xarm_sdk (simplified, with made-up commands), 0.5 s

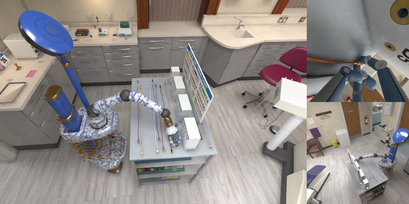R 713 -313 911, 30 -65 -70, 30 -63 72, 19, tips 0 28 102, 11 4 146, -11 4 146. Base. Camera 485 -796 1968, 6 65 -75, 100 -8 2
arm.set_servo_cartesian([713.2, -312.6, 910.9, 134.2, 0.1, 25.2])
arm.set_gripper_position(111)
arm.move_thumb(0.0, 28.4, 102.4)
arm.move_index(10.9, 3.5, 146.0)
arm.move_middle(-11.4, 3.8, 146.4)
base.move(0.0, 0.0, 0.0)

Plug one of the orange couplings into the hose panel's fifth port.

arm.set_servo_cartesian([711.4, -314.1, 924.6, 134.4, 0.4, 32.3])
arm.set_gripper_position(19)
arm.move_thumb(0.0, 28.5, 102.3)
arm.move_index(-4.0, -1.4, 138.5)
arm.move_middle(5.1, -1.2, 137.8)
base.move(-0.2, 0.1, 0.0)
